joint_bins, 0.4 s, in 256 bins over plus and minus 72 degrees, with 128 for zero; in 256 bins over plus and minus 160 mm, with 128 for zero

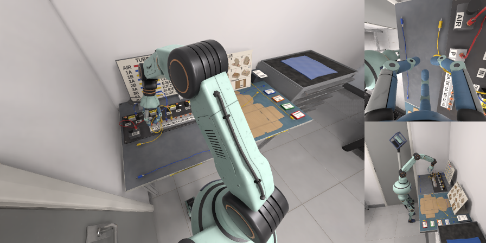R joints -15 38 80 17 76 39, 468 209 181, -38 22 -90, 78 -45 -43, 26, tips 0 -21 146, 18 11 146, -19 11 146. Torso joints 315. Base. Head -20 53. Camera 39 185 709, 56 -21 -80, -34 -94 0

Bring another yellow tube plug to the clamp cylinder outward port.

132 126 149 160 107 144 47 128 128 128 128 128 128 128 128 128 128 128 128 128 128 128
